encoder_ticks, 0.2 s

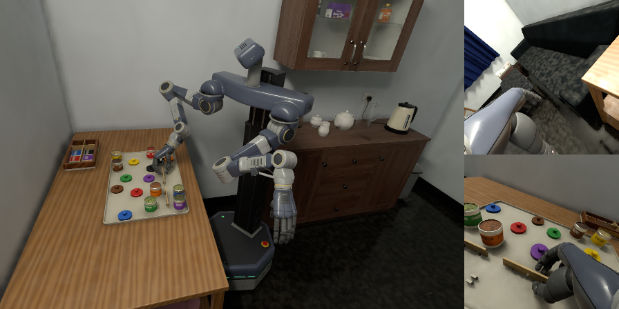R joints 82 86 -129 133 11 -58 124, 376 -251 28, 20 30 -93, 83 -55 0, 18, tips 15 30 125, 24 64 125, 6 64 125, -10 40 66, -21 39 60. L joints -20 61 66 116 -46 -94 -36, 421 415 146, 0 -1 -100, -77 -64 0, 96, tips 15 12 123, 21 -106 124, 4 -106 125, -13 -107 122, -28 -104 102. Torso joints 518. Base. Camera 1074 670 817, -70 -50 -50, -62 78 9
2981,3030,575,3566,2168,1393,3460,18,15,30,125,24,64,125,6,64,125,-10,40,66,-21,39,60,1824,2746,2795,3370,1523,977,1635,96,15,12,123,21,-106,124,4,-106,125,-13,-107,122,-28,-104,102,518,0,0,2048

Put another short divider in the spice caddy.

2981,3031,576,3567,2169,1393,3460,11,15,36,125,24,60,125,6,59,125,-10,40,65,-21,39,60,1823,2746,2795,3370,1523,977,1635,96,15,12,123,21,-106,124,4,-106,125,-13,-107,122,-28,-104,102,518,0,0,2048
